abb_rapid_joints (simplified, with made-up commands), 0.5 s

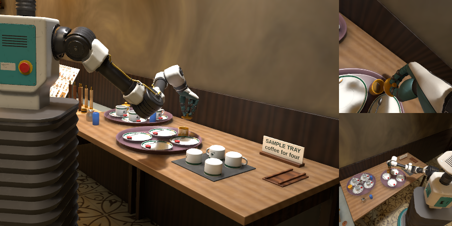R joints 19 45 86 18 -79 46, 481 -579 930, -1 0 -100, 65 -76 -1, 6, tips 15 36 124, 25 54 126, 6 58 125, -10 43 56, -22 41 51. Torso joints 369. Base. Camera -1284 -558 1320, 98 4 -22, 5 -100 5
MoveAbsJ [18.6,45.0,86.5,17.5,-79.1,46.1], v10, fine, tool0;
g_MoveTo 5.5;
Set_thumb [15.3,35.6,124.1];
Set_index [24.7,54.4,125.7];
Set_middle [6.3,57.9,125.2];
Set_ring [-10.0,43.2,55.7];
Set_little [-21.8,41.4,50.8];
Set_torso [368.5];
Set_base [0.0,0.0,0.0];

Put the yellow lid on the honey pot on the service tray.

MoveAbsJ [18.5,45.1,86.5,17.7,-79.0,46.2], v50, fine, tool0;
g_MoveTo 0.0;
Set_thumb [16.9,45.4,120.9];
Set_index [22.9,48.4,123.6];
Set_middle [5.9,52.4,122.1];
Set_ring [-10.2,43.5,55.6];
Set_little [-21.4,41.3,50.8];
Set_base [-2.1,-3.7,1.8];
